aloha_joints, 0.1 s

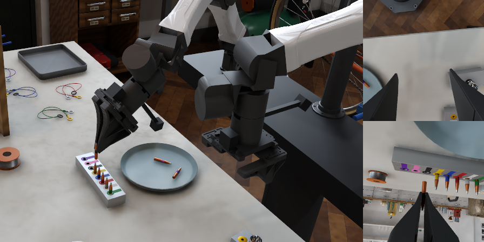R joints 30 44 78 7 109 13, 602 -39 68, 80 8 -60, -12 99 -3, 5. L joints 14 27 81 75 88 18, 382 197 113, -6 -2 -100, -7 100 -1, 75. Camera 973 768 686, -49 -70 -52, -85 52 11
[0.251, 0.476, 1.415, 1.304, 1.538, 0.319, 1.00, 0.527, 0.765, 1.366, 0.123, 1.909, 0.230, 0.07]

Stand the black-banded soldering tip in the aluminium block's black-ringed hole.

[0.251, 0.476, 1.415, 1.304, 1.538, 0.319, 1.00, 0.522, 0.801, 1.360, 0.079, 1.909, 0.261, 0.00]
